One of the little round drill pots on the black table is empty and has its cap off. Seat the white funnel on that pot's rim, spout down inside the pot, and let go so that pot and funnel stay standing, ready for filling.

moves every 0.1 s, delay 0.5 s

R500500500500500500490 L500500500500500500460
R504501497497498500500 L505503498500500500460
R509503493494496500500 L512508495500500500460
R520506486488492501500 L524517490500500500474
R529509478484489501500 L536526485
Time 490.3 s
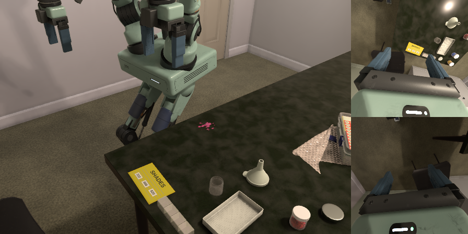C535 R403584479500600500569500428094e417515552 L492567412500600500569500428094e513511484

R537512473481487501500 L545533481
R541513470480486501500 L550536479
R542512470479486501500 L551536478
R542512471479486502500 L551536478
R543511471479486501500 L551536479
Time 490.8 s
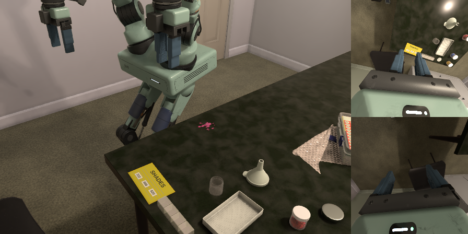C535 R407585476500600492573495432084e417514554 L496570410500600500569500428032e513512483

R543511471479486501500 L551536479
R543511471479486501500 L551536479
R542511471479486501500 L550537479
R543511471479486501500 L550537479
R543511471479486501500 L549538479
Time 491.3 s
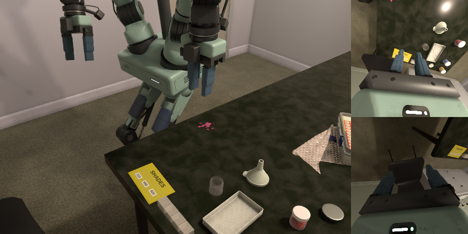C535 R423590464502593464585479451084e419512557 L516585402500600500569500428032e515516477

R544511472479486501500 L548539480
R544510472480486501500 L546542481
R540508475480486501500 L539542484
R535506478479486501500 L528540488
R526504484481488501500 L516533493
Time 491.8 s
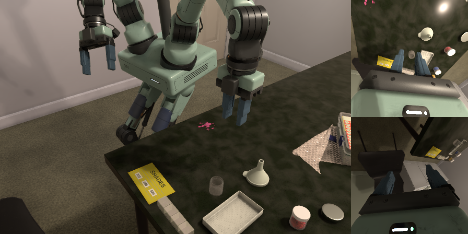C535 R443596451512577437593470480084e424513551 L539602392500600500569500428032e520530463

R518502489484490501500 L507524497
R510500493489493501500 L502514499
hold
R502500499
hold
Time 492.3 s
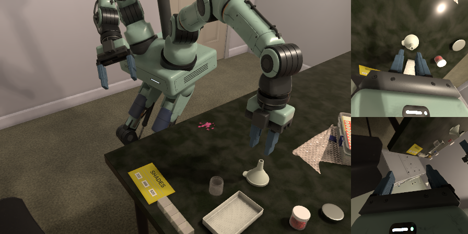C535 R458599442524559423595469506084e434514544 L554617386500600500569501428032e527543455

hold
L499508500
L499516500500500500497
L499523501
L500524500
L500519501500500500497
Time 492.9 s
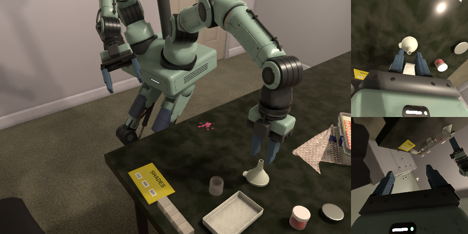C535 R462599439529549418594471517084e438517539 L555622386500600500569500428032e528547454

L500513500
L500507500
hold
hold
L500500500500500500497
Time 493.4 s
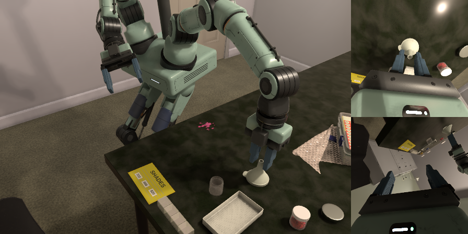C535 R462599439529549418594471517084e438517539 L555629386500600500569500428026e528549453

hold
L500500500500500500497
hold
L500500500500500500497
hold
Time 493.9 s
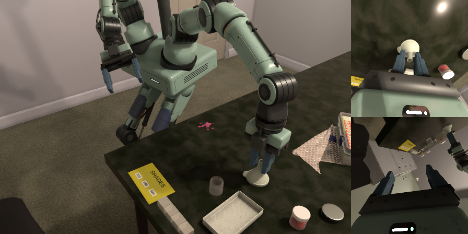C535 R462599439529549418594471517084e438517539 L555632386500600500569500428023e528550452

L500500500500500500497
hold
hold
L500500500500500500496
L500500500500500500508
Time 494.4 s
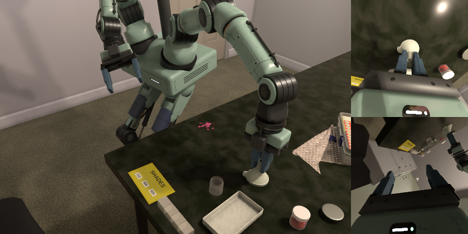C535 R462599439529549418594471517084e438517539 L555631386500600500569500428017e528550452

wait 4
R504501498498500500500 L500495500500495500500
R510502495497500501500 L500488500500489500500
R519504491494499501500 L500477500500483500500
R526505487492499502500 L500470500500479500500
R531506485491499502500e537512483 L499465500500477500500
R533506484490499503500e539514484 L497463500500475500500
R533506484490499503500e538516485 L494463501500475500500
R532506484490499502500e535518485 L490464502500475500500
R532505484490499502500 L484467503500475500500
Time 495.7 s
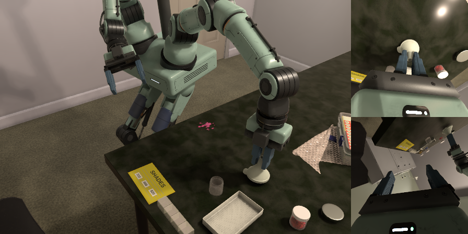C535 R467600437530545416594473519084e443518536 L555626386500600500580500439017e527548453

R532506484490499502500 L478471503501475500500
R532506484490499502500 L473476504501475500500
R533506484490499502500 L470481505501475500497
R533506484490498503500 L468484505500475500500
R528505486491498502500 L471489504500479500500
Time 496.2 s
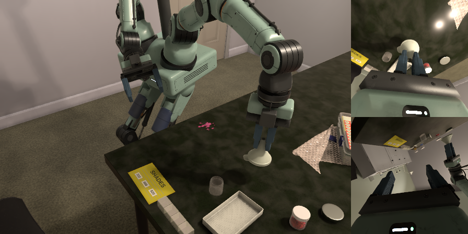C535 R480603430530534411595479524084e458525530 L552611386500600500596500471017e524541456

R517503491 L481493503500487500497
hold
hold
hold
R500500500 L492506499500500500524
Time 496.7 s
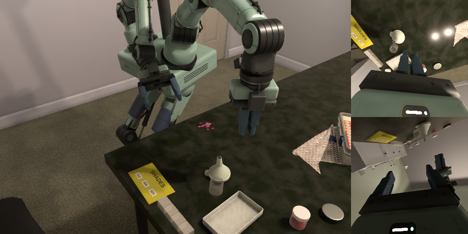C535 R494605423531522407595487528084e470534525 L540602388500600500600500506012e518534459

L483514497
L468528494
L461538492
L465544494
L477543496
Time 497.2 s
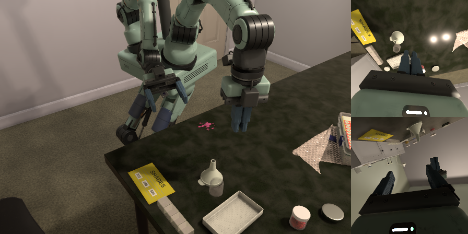C535 R496605422531520407595487529084e472536524 L538602389500600500599500511009e517533460

L490534498
L496524499
L499512499
hold
hold
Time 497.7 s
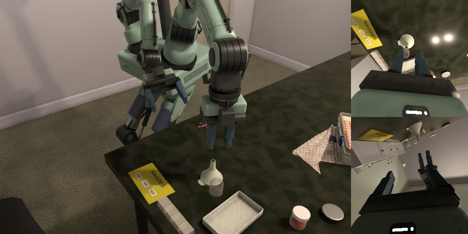C535 R496605422531520407595487529084e472536524 L525615386500600500599499512033e512535458

hold
L501507501
L501515501499500501497
L501521501
L501522500500500500497
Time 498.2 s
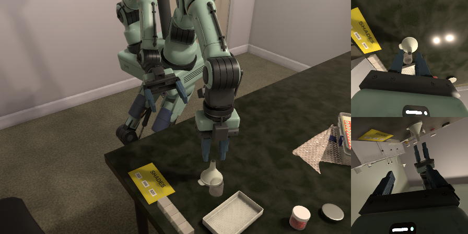C535 R495605422531520407595487529084e471536524 L524622386500600500599500511033e511539455

L501517500500500500500
L500513500500500500497
hold
hold
hold
L500500500500500500497
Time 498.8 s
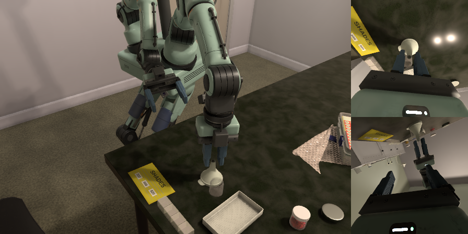C535 R496605422531520407595487529084e471536524 L524628386500600500599500511027e511540454

L500500500500500500496
L500500500500500500497
hold
L500500500500500500497
hold
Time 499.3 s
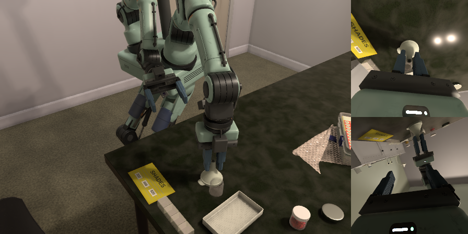C535 R496605422531520407595487529084e471536524 L524631386500600500599500511021e511542454

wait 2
R500501496499500500500 L500491502500497500500
R500502490497501501500 L500481504500493500500
R500504482494501502500 L499464508500487500500
R501505475492501502500 L497452511500482500500
R502504471491501503500 L492444511500478500500
R504502469491502503497 L486443510501477500500
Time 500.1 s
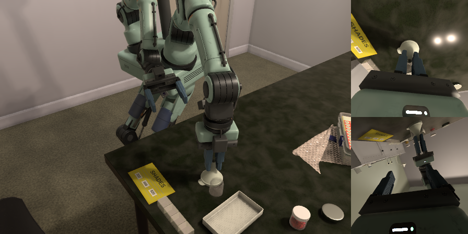C535 R496605422531520407595487529084e471536524 L524631386500600500599500511017e511542454

R506500469491502503500 L474448505501477500500
R507499469491502502497 L464455500501477500500
R507499469492502502500 L454465498500477500500
R507498469493501502497 L450473500500478500500
R507499473495501502500 L457482510500480501500
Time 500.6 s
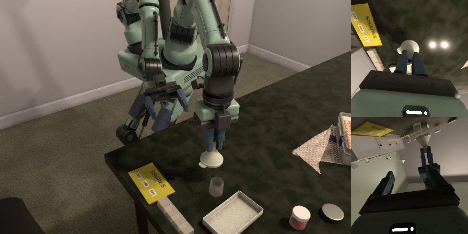C535 R496607412529511405596493528082e474545519 L522612390500600499593501536017e510531461

R506499478497500501497 L470490520500483501500
R504500485 L483496523501488501500
R503499491499500500497 L491499519501492500500
R502500495
hold
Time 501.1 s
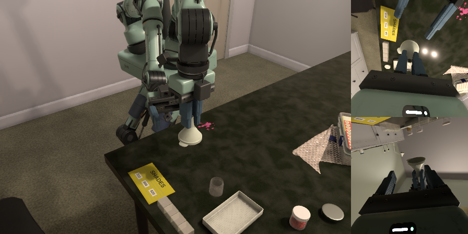C535 R499606399527501404596499527076e476559514 L504597391500600499577501563017e504526465

L500500501
hold
hold
R500501500500500500497
R500501500500501500496
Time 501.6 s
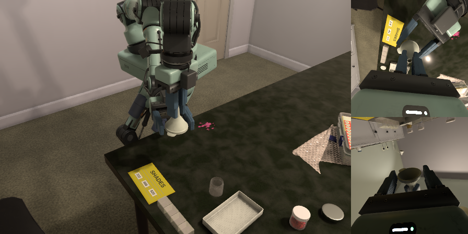C535 R501606395527500404596500527070e475564513 L500596397499600500569500572017e504521470

hold
R500501500500500500497
hold
R500500500500500500497
hold
R501500500500500500497
